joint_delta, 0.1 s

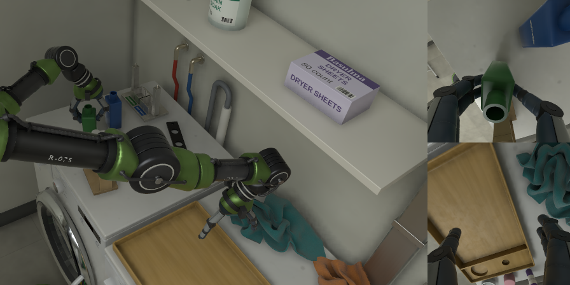R joints -5 55 20 3 -115 5, 661 -166 138, 0 0 -100, 100 0 0, 126, tips 0 -75 146, 12 74 147, -12 74 147. L joints 37 -14 119 30 -77 131, 383 378 124, 1 0 -100, 98 -22 1, 38, tips 0 25 144, 12 -29 146, -12 -29 146. Torso joints 776. Base. Camera 233 -753 1086, 36 65 -67, 92 -35 15

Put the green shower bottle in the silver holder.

R500501497500502500500 L473524567484471587485t500473489i500525492m500525492 B500500500
